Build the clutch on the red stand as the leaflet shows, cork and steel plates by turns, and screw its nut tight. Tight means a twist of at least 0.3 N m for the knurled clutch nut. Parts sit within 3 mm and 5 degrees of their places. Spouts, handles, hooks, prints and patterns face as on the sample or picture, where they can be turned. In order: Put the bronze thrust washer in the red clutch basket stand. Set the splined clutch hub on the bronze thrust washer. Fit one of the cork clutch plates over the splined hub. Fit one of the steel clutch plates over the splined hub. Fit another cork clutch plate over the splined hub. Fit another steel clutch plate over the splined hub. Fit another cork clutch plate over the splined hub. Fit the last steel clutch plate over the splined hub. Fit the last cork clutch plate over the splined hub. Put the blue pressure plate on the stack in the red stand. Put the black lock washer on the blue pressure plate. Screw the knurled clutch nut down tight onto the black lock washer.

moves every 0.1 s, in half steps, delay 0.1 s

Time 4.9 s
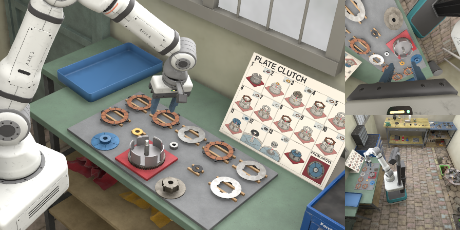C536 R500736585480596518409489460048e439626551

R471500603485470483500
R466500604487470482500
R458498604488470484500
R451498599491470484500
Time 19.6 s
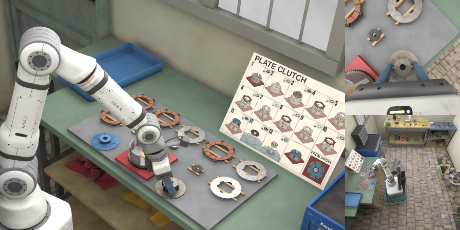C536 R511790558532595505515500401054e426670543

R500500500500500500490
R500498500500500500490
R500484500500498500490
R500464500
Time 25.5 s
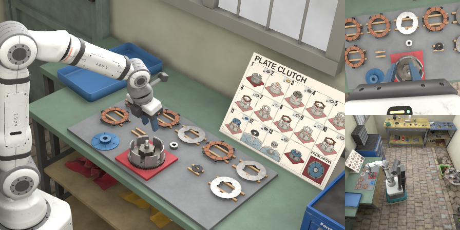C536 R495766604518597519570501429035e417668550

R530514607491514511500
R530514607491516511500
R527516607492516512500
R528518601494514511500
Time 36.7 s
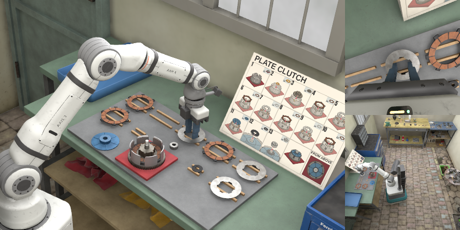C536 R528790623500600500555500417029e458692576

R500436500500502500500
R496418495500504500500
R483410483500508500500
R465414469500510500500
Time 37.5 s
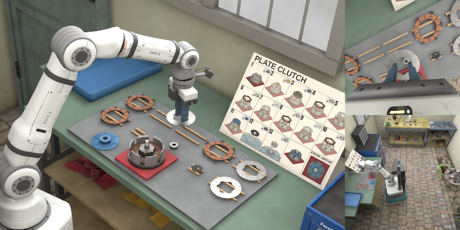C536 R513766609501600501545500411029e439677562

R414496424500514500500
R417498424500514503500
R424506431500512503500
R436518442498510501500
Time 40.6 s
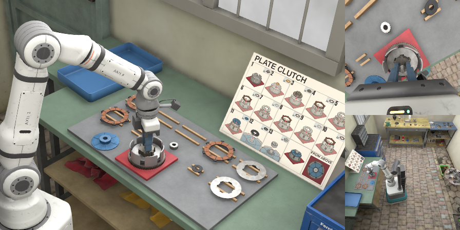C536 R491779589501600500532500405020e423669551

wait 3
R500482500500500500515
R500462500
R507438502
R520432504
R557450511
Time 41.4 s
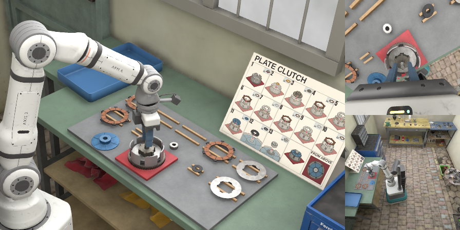C536 R492770589501600500532500405035e419669549

R591480516500502500500
R613504523498504501500
R616510523500504500500
R616512523500504500500
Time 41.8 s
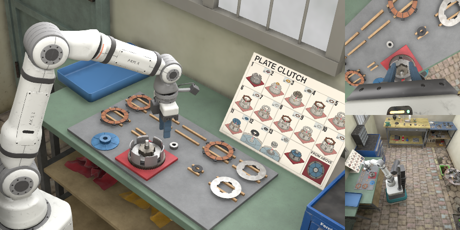C536 R510766593500600500530500405035e436674556

R616514520500504500500
R616514523502504499500
R613514523502504499500
R602526519
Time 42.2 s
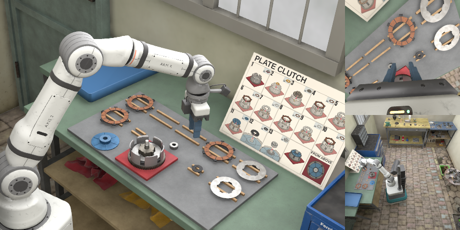C536 R534769598500600500528500404035e455685562

R585542518499504498500
R557554511
R534558505
R515552502502502499500
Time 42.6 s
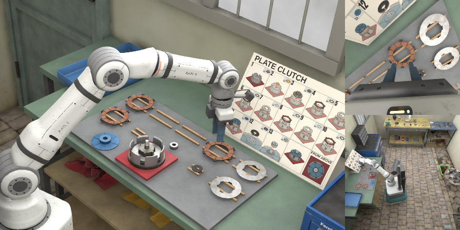C536 R549778601500600499526500403035e467696567

R504540502
R500522500
hold
hold
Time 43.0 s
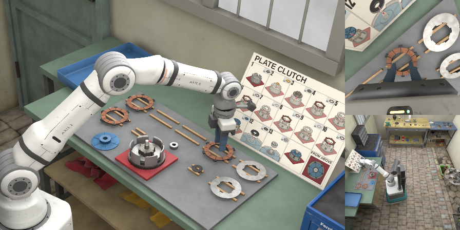C536 R550785601500600500525500403035e469698567

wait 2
R500508503500502500500
R498516504500504500500
R498522504
R498520501500502500500
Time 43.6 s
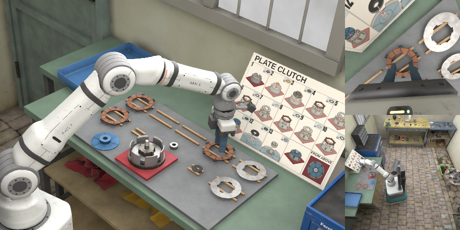C536 R550787602500600500523500403035e469699568

R500518500
R500516500
hold
hold
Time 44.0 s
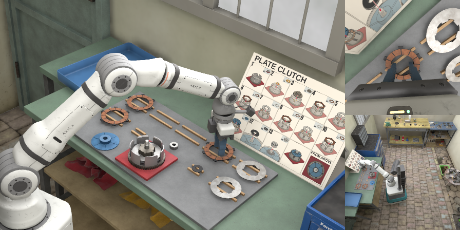C536 R550790602500600500523500403034e470700568

R500500500
hold
R500500500502500499511
hold
R500500500500500500500
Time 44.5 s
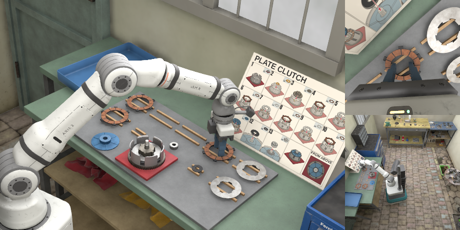C536 R550790602501600501523501403038e470699568

hold
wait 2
R500496500
R500482500
R500464500
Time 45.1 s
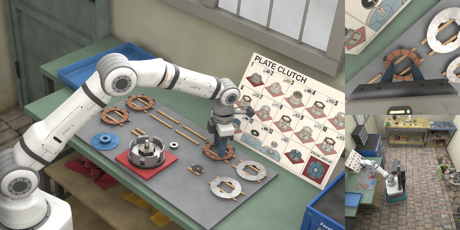C536 R550790602500600500523500403043e470699568

R499438498
R495420497500498500500
R478410496
R455414491500496500500
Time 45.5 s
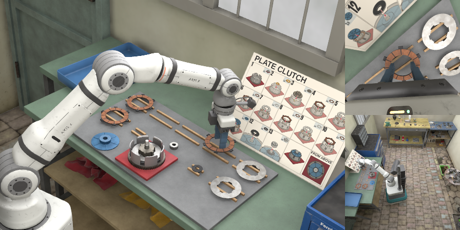C536 R550777602500600500523500403043e465694566

R426438485
R405464480500496500500
R392484477498496501500
R390492477498496501500
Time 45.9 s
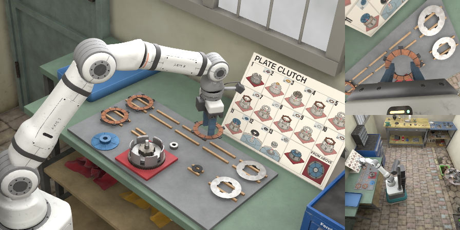C536 R534766598501600501526500403043e450681561

R390496477501496502500
R390496477501496502500
R390496477498496501500
R392498477498496501500
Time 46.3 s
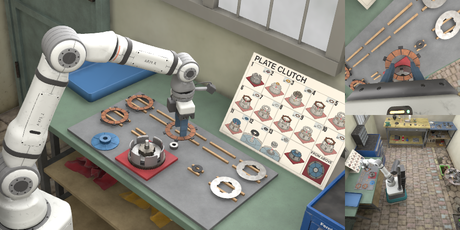C536 R511765594501600501529501404043e431672554

R402508480500496500500
R418518482
R448532490500498503500
R476538494500498503500
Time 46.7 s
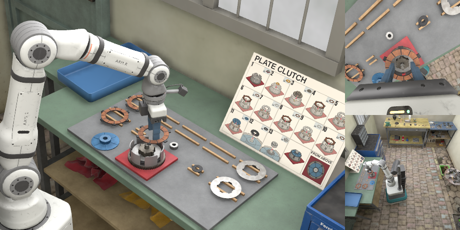C536 R492768589501600500531500405043e419668549

R494538500
R498530501
R500516500
hold
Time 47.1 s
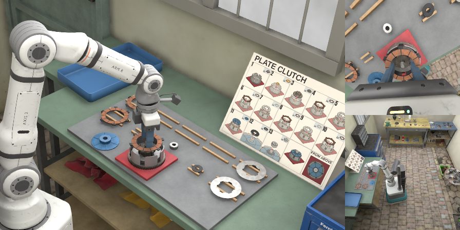C536 R491775589500600500531500405043e421669550

hold
hold
hold
R500504500
R500508500500500497500
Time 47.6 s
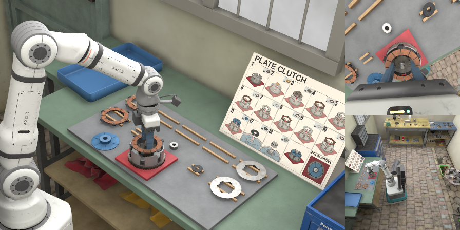C536 R491775589500600500531500405043e421669550

R500514500
R500516500
R500516500
R500512500
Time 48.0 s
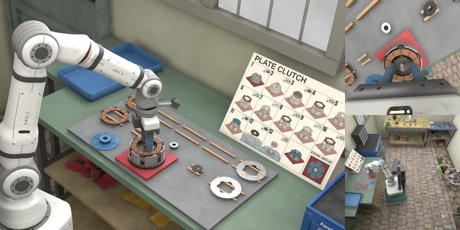C536 R491779589501600500531500405043e422669551

hold
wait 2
R500500500500500500490
hold
hold
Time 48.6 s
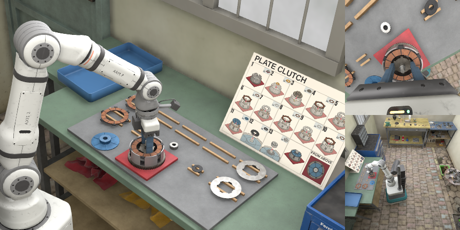C536 R491780589501600500531500405043e423669551

R500498500
hold
hold
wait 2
R500484500500500500488
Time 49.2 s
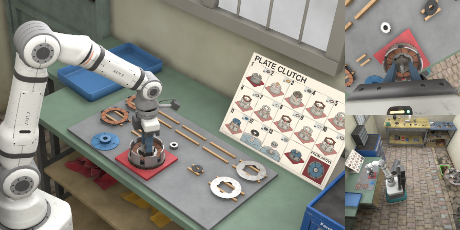C536 R491779589501600500531500405033e423669551

R500466500
R502442499
R506432495
R531438484500506500500
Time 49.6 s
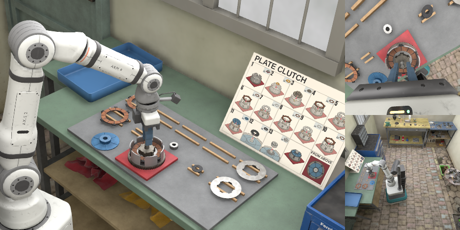C536 R491769589501600501532500405021e418668549

R559456470500510500500
R585482457500514503500
R595500451498516501500
R601510448500516500500
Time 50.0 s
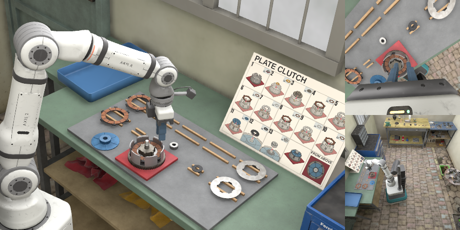C536 R507764581500600500523500403021e427670549

R601512448500516500500
R600510450500516500500
R600510450499516498500
R600510450499516498500
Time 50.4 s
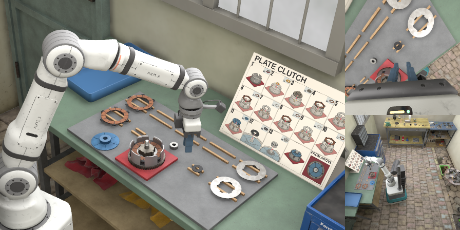C536 R527766571500600501512501401021e443676549

R598512448499516498500
R595518451499516498500
R586524456499516498500
R569540466500516500500
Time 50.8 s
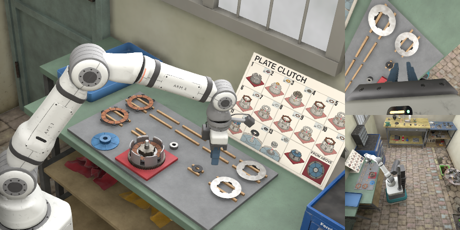C536 R547769561500600500500500400021e459685548

R548552476502516499500
R525558486502512499500
R510554494499510498500
R503546500499508498500
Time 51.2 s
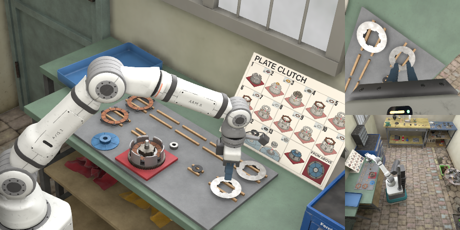C536 R553780558500600500491500400021e467691547

R501534502
R500518500500502500500
hold
hold
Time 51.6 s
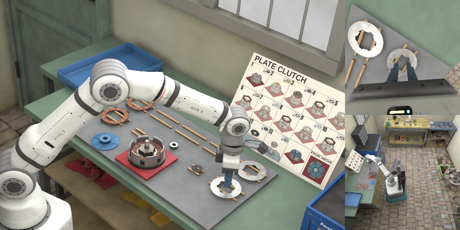C536 R554785558500600500489500401021e468692547

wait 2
R498508501
R497516503500498500500
R497520503
R497520503500498500500
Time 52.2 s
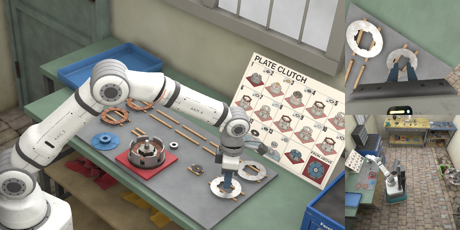C536 R553787558500600500489500401021e469693547

R498518501
R500514500
hold
R500502500
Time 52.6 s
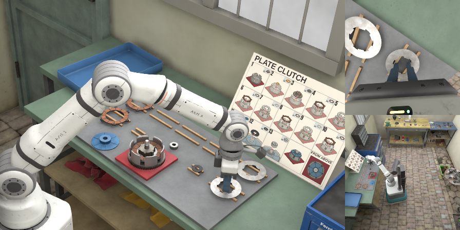C536 R553791559500600500490500401021e469694548

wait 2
R500502500500498500510
hold
R500502500500500500500
hold
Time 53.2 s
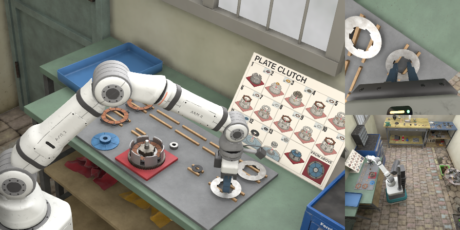C536 R553791559500600500491500400028e469694548

hold
R500500500
R499492498
R499476498
R500452500500498500500
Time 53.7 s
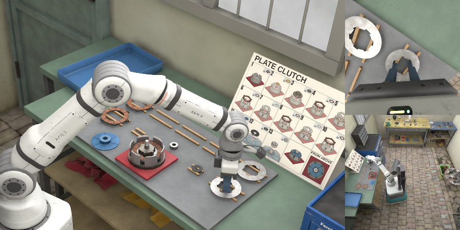C536 R553790559500600500490500400028e469693547

R500430500500494500500
R491416505500492500500
R475408511500490500500
R450422525500486500500
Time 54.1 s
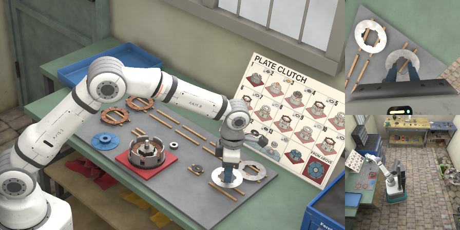C536 R552775559500600500494500400028e463688547

R427450538500484500500
R409474545500484500500
R403488548500484500500
R402494549500484500500
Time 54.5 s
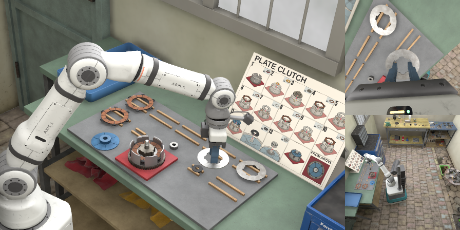C536 R537766567501600500505500400028e447678549

R400498550500484503500
R400498550500484503500
R402498549501486502500
R402496549500486500500
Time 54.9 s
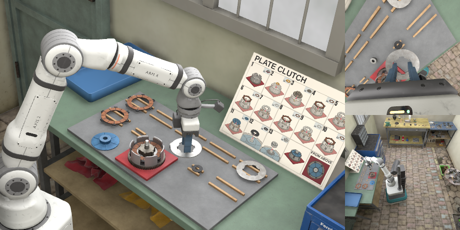C536 R516766577500600500517500401028e432672550

R402496549500484500500
R409504548500484500500
R421514540501486502500
R443526529501490502500
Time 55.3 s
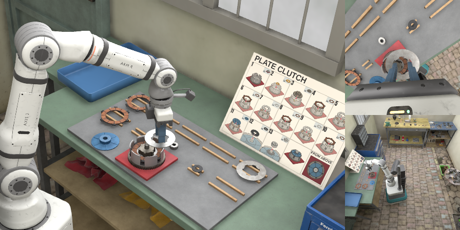C536 R497766586501600500527500404028e420669549

R469536516501494502500
R490538506
R498534501498498501500
R500522500500498500500
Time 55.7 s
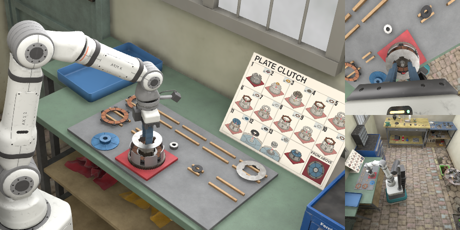C536 R491773589500600500531500405028e421669550

hold
hold
hold
hold
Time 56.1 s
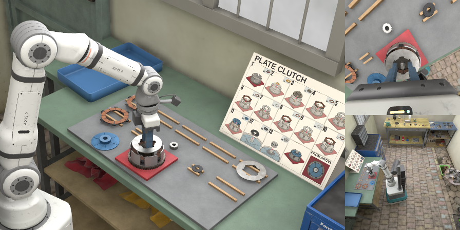C536 R491775589500600500532500405028e421669550

hold
R499504498
R499510498
R499514498
R500516500
R500514500
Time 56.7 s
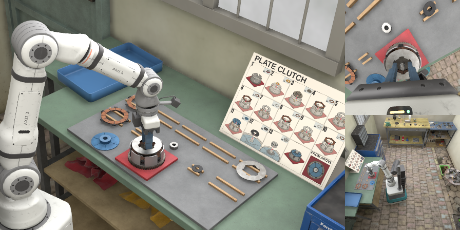C536 R491777589500600500532500405028e422669551

R500510500
R500504500
R500502500
hold
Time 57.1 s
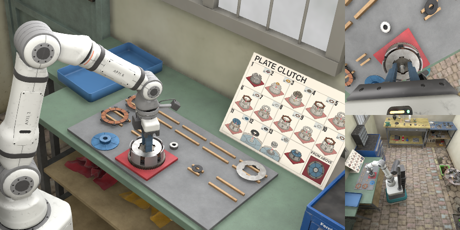C536 R491779589500600500532500405028e423669551

hold
R500498500
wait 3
R500498500500500500491
hold
hold
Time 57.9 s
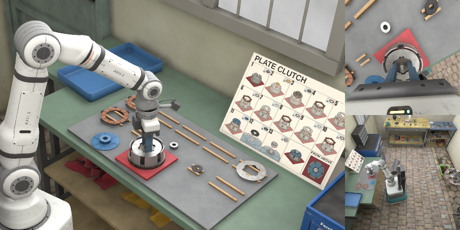C536 R491779589500600500532500405028e423669551

R500500500
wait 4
R500500500500500500503
hold
hold
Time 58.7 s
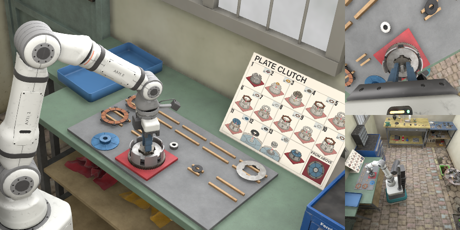C536 R491779589500600500532500405019e423669551

hold
hold
hold
R500484500500500500512
R500466500
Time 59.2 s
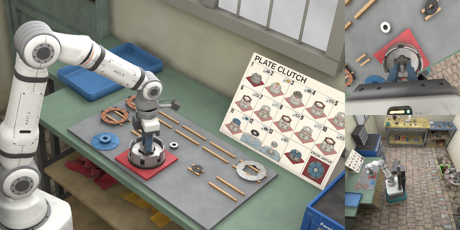C536 R491779589500600500532500405031e423669551

R497442503
R492434512
R478446541500496500500
R463472570498492501500
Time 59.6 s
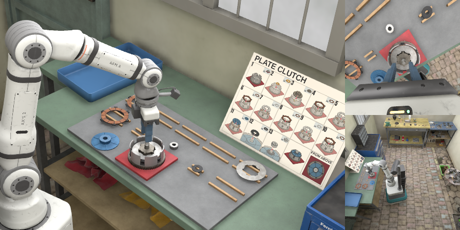C536 R489767592501600500532500405034e417668549

R452494590498490501500
R448506596501490502500
R447510597503490500500
R447512597500490500500
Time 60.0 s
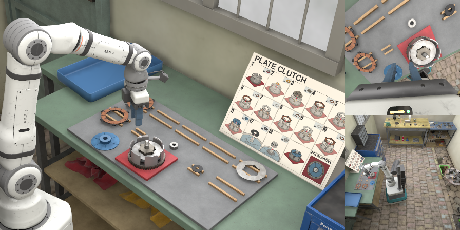C536 R478767611500600500539500408034e417669554

R447512597500490500500
R447512597501490502500
R448514596501490502500
R450520592501490502500
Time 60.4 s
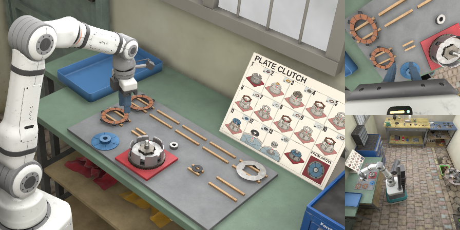C536 R467769631500600499545499411034e418671563

R458534577502490499500
R469546559502490499500
R482554537501492502500
R490556519501494502500
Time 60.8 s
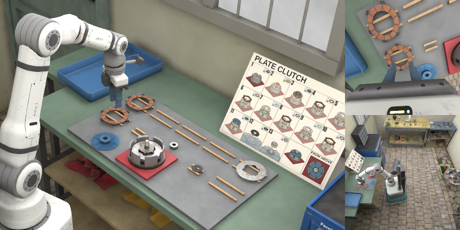C536 R460778643500600500551499414034e420674573

R497548505
R498534501502496499500
R500520500
hold
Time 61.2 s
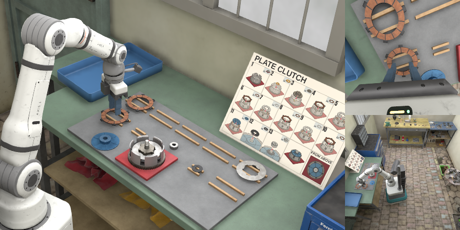C536 R460786644501600500553500415034e422676576

hold
R502498499
hold
hold
hold
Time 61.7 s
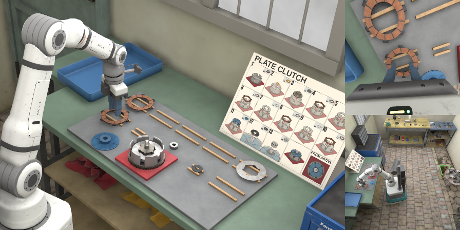C536 R460786644501600500553500415034e422676576

R500510500500500503500
R500522500
R501526502
R498522501
R500512500
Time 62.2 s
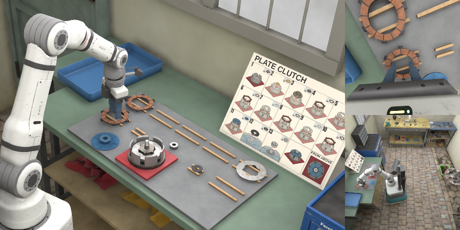C536 R460789644499600500553500415034e424677579

hold
R500500500
hold
R500500500500500500511
hold
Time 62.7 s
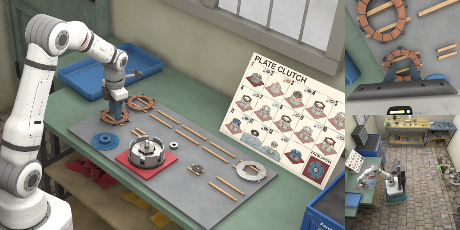C536 R460791644499600500553500416035e424677579

hold
hold
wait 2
R499496498
R499482498
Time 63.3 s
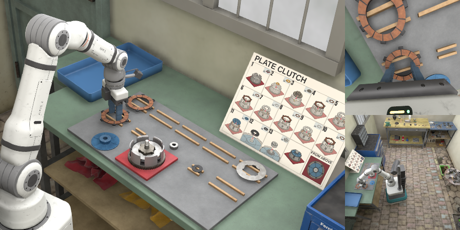C536 R460790644499600500553500415043e424677579

R500462500
R502436499500502500500
R503418495500504500500
R513410478500508500500
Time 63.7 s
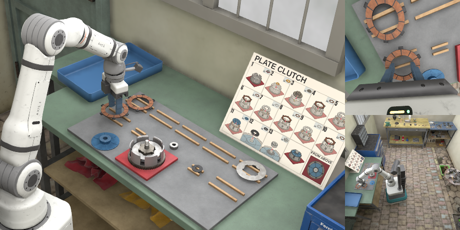C536 R460779644499600500552500415043e421674574

R523416456500510500500
R537440430500510500500
R548468410500510500500
R556488400500510500500
